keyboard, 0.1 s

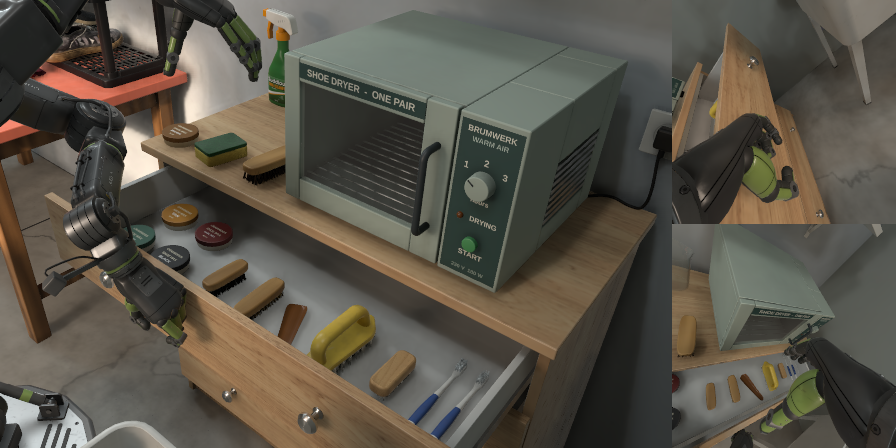R -167 317 870, 0 100 0, 99 0 10, 96, tips 15 -12 123, 21 106 124, 4 106 125, -13 107 122, -28 104 102. L -265 737 758, -1 98 20, -87 -11 49, 22, tips 16 -21 106, 17 -73 108, 6 -44 74, -10 -40 66, -20 -39 59. Camera 773, 2 55 83, 100 -4 0

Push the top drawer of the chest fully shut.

R> a1 s1 L> d8 f1 w9 i1 l1
